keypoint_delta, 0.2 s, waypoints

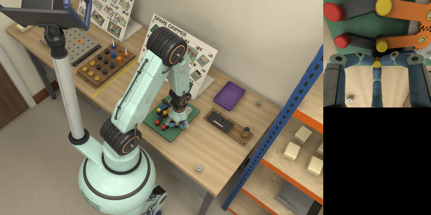R 84 1288 754, 0 100 1, 94 -1 33, 13, tips 0 -15 131, 13 8 131, -11 7 131. Base. Camera 1322, 0 83 55, 100 0 0

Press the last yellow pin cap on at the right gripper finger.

R500507500512499504488499496t500510495i486491490m512494492 B500500500
